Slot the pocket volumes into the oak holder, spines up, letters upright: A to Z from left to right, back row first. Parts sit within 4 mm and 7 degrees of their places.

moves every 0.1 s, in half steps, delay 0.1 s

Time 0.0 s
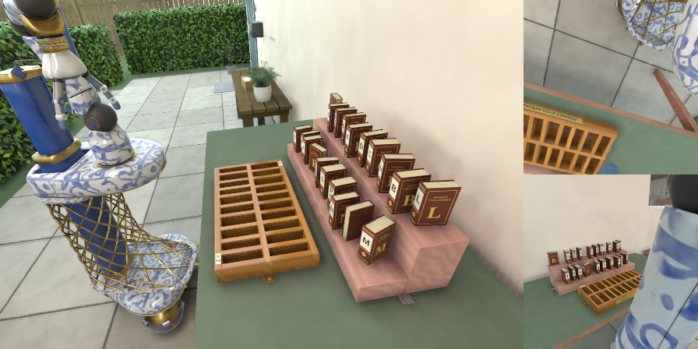C534 R380556422500600499505501600142t500418647i571541647m429541647e326503483

hold
R500494500
R500480500e500482500
R500464500e500464500
R500456500e500456500
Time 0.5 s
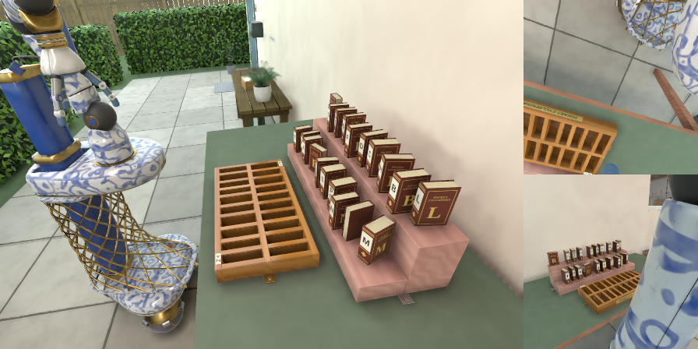C534 R380552422500600499505501600142t500418647i571541647m429541647e326501483

R500456500e500458500
R500464500e500460500
R500478500e500470500
hold
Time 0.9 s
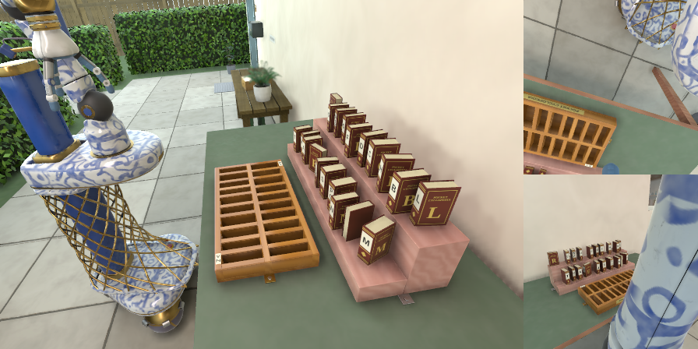C534 R380543422500600499505501600142t500418647i571541647m429541647e326490483

hold
hold
hold
hold
B501498501
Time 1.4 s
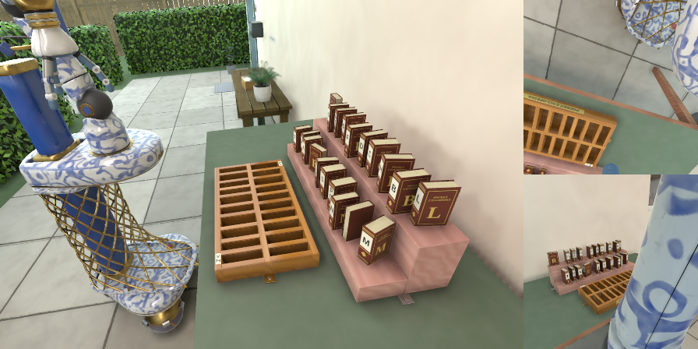C534 R380543422500600499505501600142t500418647i571541647m429541647e326490484

B503492502
B507483504
B510473507
B513465509
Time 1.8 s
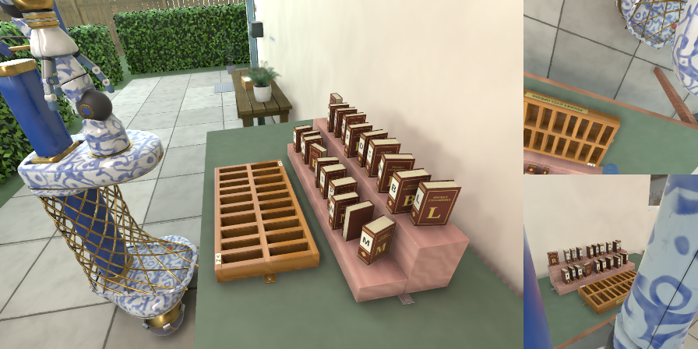C534 R382543418500600499504501600142t500418647i571541647m429541647e328490480

B517458511
B520452512
B521446514
B523442515
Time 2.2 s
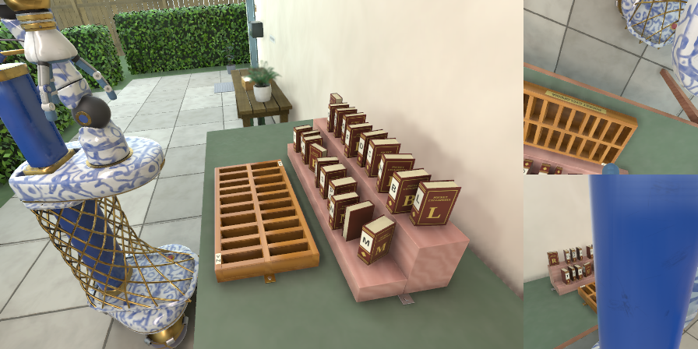C534 R393543396500600499500501600142t500418647i571541647m429541647e337490455

B524440516
B525438516
B525438516
B524439515
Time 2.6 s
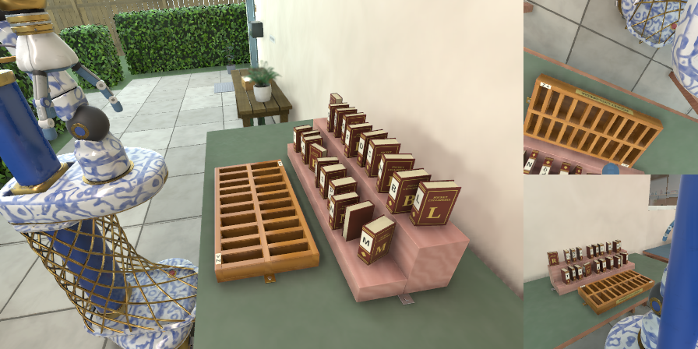C534 R406543375500600499495501600142t500418647i571541647m429541647e346490435

B523441515
B522445514
B520450513
B517457511
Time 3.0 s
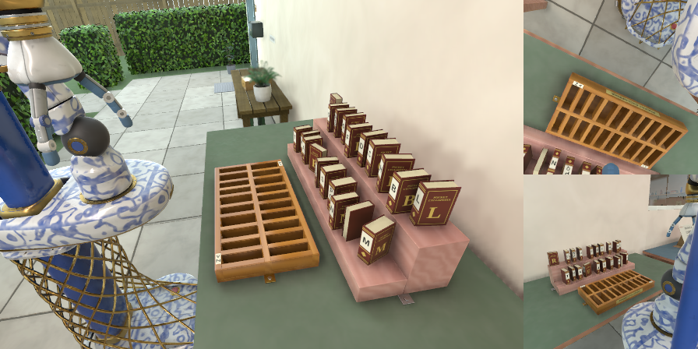C534 R422543350500600499490501600142t500418647i571541647m429541647e361490404

B514464509
B511471507
B508480506
B504489503
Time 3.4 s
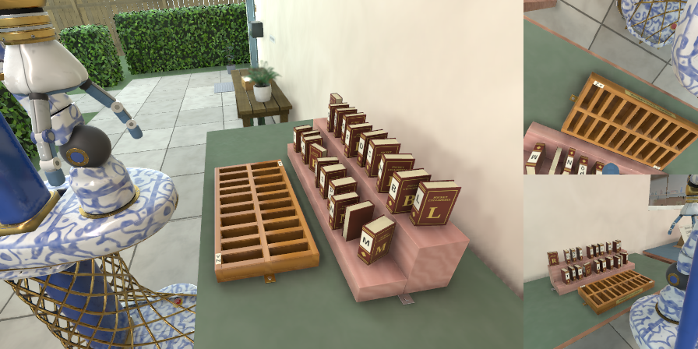C534 R430543339500600500488500599142t500418647i571541647m429541647e367490391

hold
hold
hold
hold
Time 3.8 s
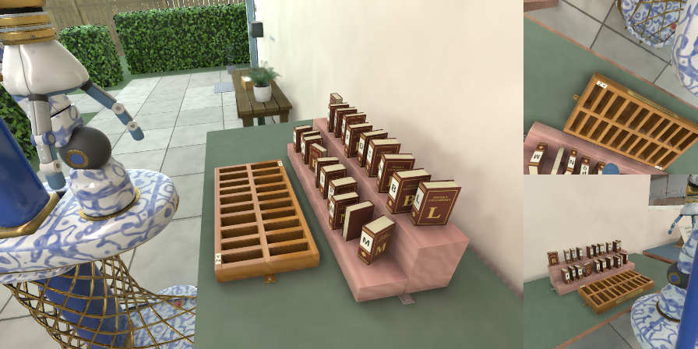C534 R430543339500600499488501599142t500418647i571541647m429541647e368490390

hold
hold
R506502506497504497500t500502500i498499500m502499500
R514504512494512494500t500508500i493496500m507496500
R524508519492522488500t500512500i490494500m510494500
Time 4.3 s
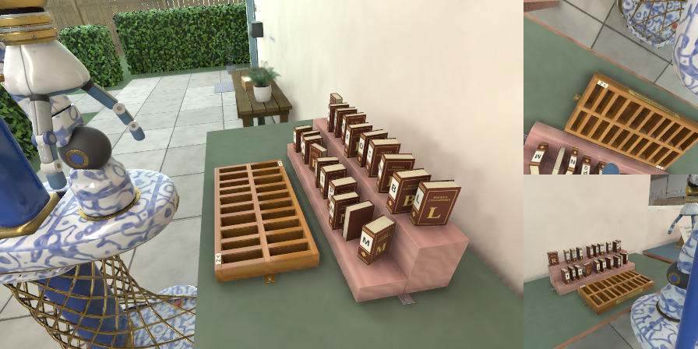C534 R431544339502600498490502600142t500420647i569540647m431540647e366491391

R536512526491532481500t500511500i491495500m509495500
R550518541491544473500t500508500i491495500m509495500
R564524553492552469500t500506500i491495500m509495500
R573528557498554463500t500505500i491495500m509495500
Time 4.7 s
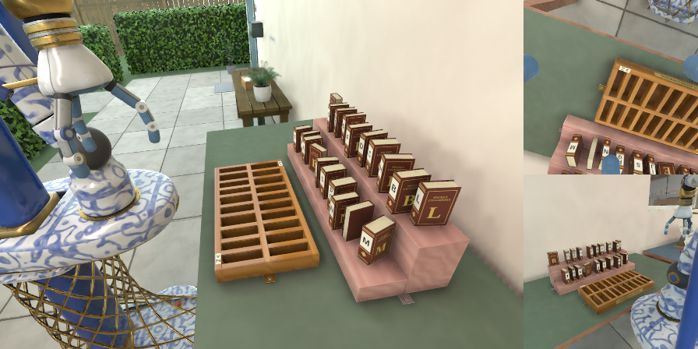C534 R439546345514599490514508599119t500433647i558534647m442534647e361492393

R579528560503552459500t500505500i491495500m509495500
R579528560508550459500t500507500i491495500m509495500
R580530562514548459500t500508500i491494500m509494500
R582530563521546458500t500508500i490494500m510494500
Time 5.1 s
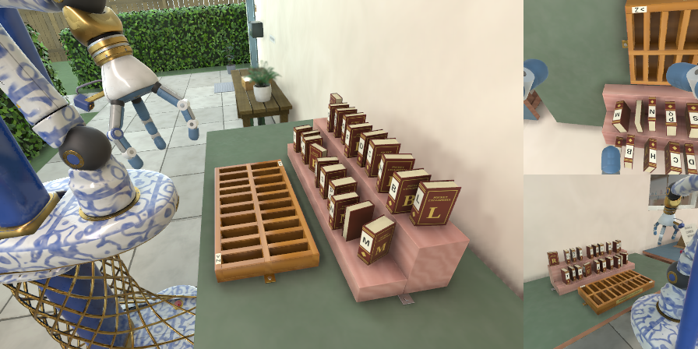C534 R459553359537591481557494582094t500441647i546527647m454527647e359492399

R580530562525542460500t500508500i490494500m510494500
R582530560529540461500t500508500i489494500m511494500
R583532562534540460500t500508500i490494500m510494500
R582532560538538461500t500511499i495497499m505497499
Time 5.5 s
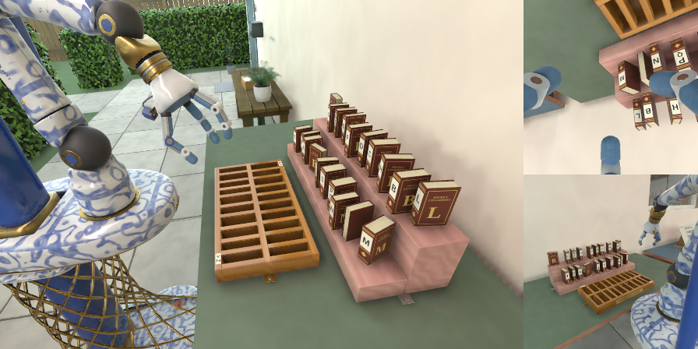C534 R478560373557580482573461556068t500452647i534519647m466519647e366490403

R582530560542534463500t500512499i496498499m504498499
R583530559546532464500t500502499
R583530559550532466500t500504499i490494497m510495497
R582530560555530468500t500502500i499500500m501500500
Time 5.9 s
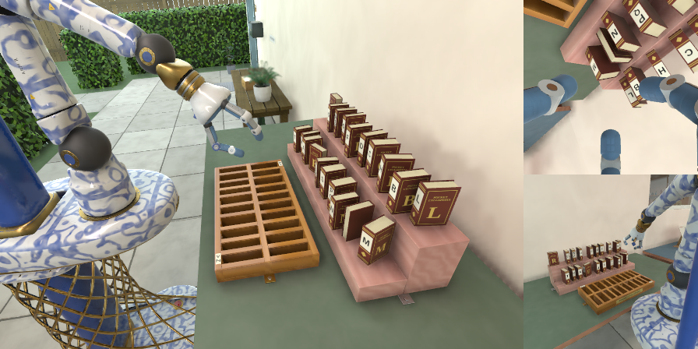C534 R494565385571569488570433523054t500462646i529517646m471517646e376488403

R583532559556528469500t500504501i502501501m498501501
R583532559560526471500t500503501
R583530562564524472500t500502500i498499500m502499500
R582530563567520475500t500502500i501500500m499500500
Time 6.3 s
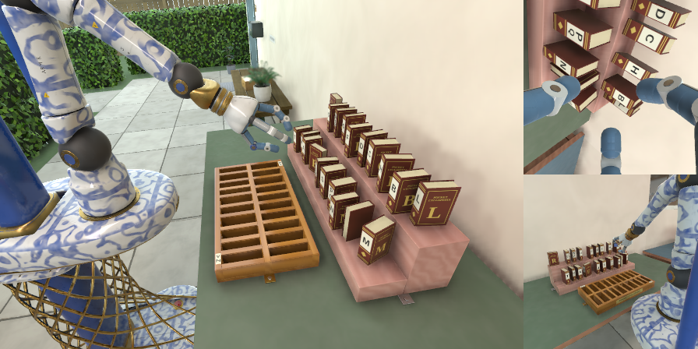C534 R514572400585553499550419470050t500466647i528516647m472516646e400489399

R580532559570518475500
R581532556576518478500e611536489
R578530553578516481500
R574530549578512484500
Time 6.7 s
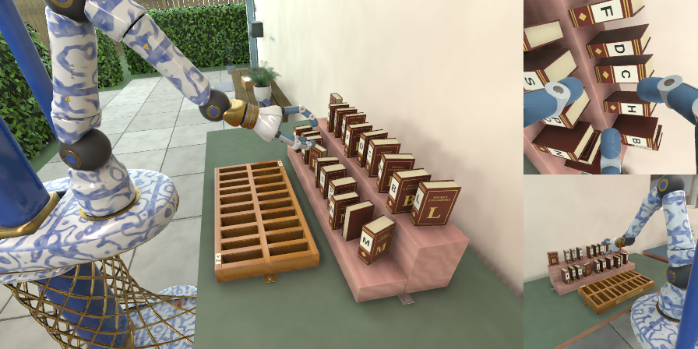C534 R530578411592538509533438429049t500467647i528516646m472516646e418494397

R568528543577510485500
R557524534568508488500
R543518525554504490500
R529514514536502494500
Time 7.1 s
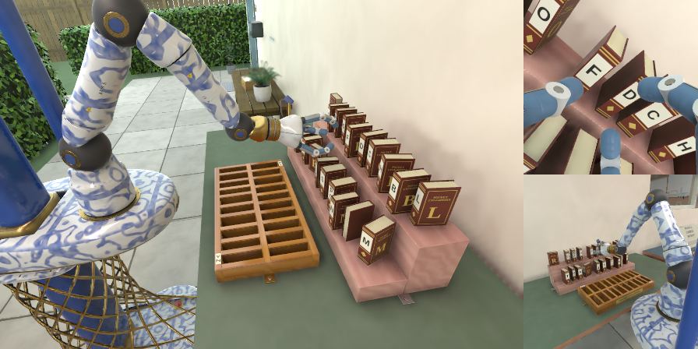C534 R546584422596519519521489403050t500467647i528516646m472516646e441508390

R520510506518502496500
R510504502509500497500
R503502500
hold
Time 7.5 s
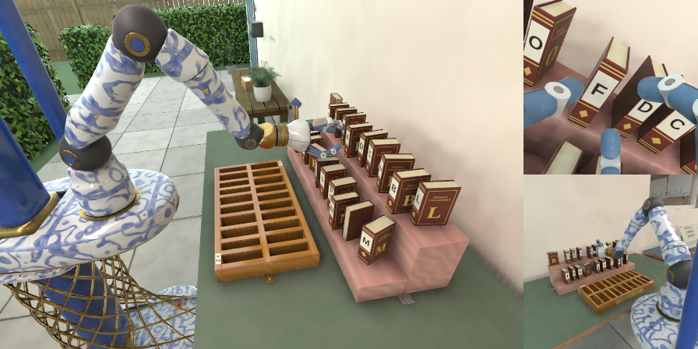C534 R549585424597514520520502402050t500467647i528516646m472516646e445511389

hold
R514502503
R532506505
R545516507
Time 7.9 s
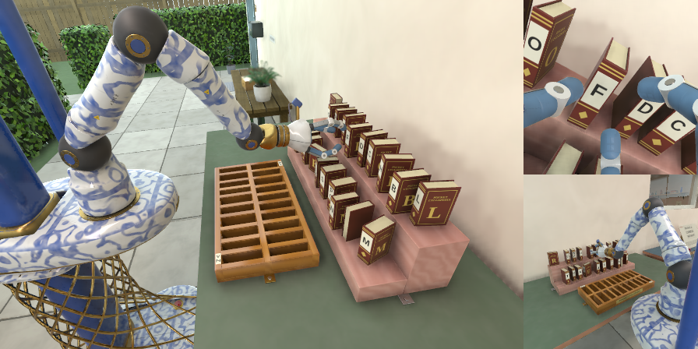C534 R551585424597514521521501402050t500467647i528516646m472516646e445512389

R548520507t500503500i498499500m502499500
R537516507t500508500i493496500m507496500
R521508505t500512500i490494500m510494500
R508504500t500502499i497499499m503499499
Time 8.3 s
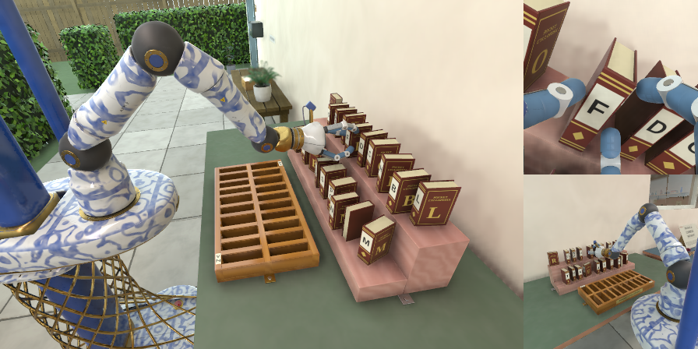C534 R560589426597514521521501402044t500471647i526515647m474515647e451518389

Rt500508496i490494495m510494495
Rt500517492i481488489m519488489
Rt500522490i477485486m523485486
hold
